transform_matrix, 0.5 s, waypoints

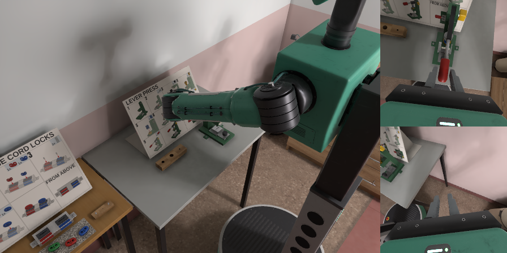R 433 -532 206, 54 39 -74, 58 -82 0, 21. L 366 -52 157, 48 1 -88, 1 -100 -1, 31. Base. Camera -186 866 1081, 50 -54 -68, -73 -68 1
right matrix: 0.607 0.578 0.545 0.433 0.427 -0.816 0.390 -0.532 0.670 -0.004 -0.743 0.206; gripper: 0.021
left matrix: 0.879 0.011 0.476 0.366 0.008 -1.000 0.010 -0.052 0.476 -0.005 -0.879 0.157; gripper: 0.031
base: 0.000 0.000 0.000

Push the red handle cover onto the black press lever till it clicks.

right matrix: 0.607 0.578 0.545 0.433 0.428 -0.816 0.389 -0.532 0.669 -0.003 -0.743 0.206
left matrix: 0.876 -0.005 0.481 0.361 -0.005 -1.000 0.000 -0.051 0.481 -0.002 -0.876 0.211; gripper: 0.067
